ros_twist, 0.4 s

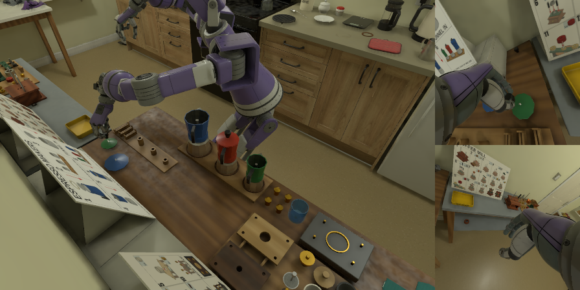R 459 -340 305, 0 0 -100, 100 0 0, 34, tips 15 23 124, 23 72 126, 6 72 125, -10 40 66. L 608 112 78, 0 0 -100, -57 -82 0, 17, tips 15 -29 125, 23 -59 125, 6 -62 125, -10 -44 56. Base. Camera 312 1052 832, -16 -70 -70, -98 22 0

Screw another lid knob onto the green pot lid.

right_twist: {linear: {x: 0.000, y: 0.000, z: 0.000}, angular: {x: 0.00, y: 0.00, z: 0.00}}
right_gripper: {position: 0.034}
right_thumb: {thumb_x: 0.000, thumb_y: 0.000, thumb_z: 0.000}
right_index: {index_x: 0.000, index_y: 0.000, index_z: 0.000}
right_middle: {middle_x: 0.000, middle_y: 0.000, middle_z: 0.000}
right_ring: {ring_x: 0.000, ring_y: 0.000, ring_z: 0.000}
left_twist: {linear: {x: 0.004, y: -0.013, z: -0.032}, angular: {x: 0.01, y: 0.00, z: 0.00}}
left_gripper: {position: 0.001}
left_thumb: {thumb_x: 0.000, thumb_y: 0.000, thumb_z: 0.000}
left_index: {index_x: 0.000, index_y: 0.000, index_z: 0.000}
left_middle: {middle_x: 0.000, middle_y: 0.000, middle_z: 0.000}
left_ring: {ring_x: 0.000, ring_y: 0.000, ring_z: 0.000}
cmd_vel: {linear: {x: 0.000, y: 0.000}, angular: {z: 0.000}}
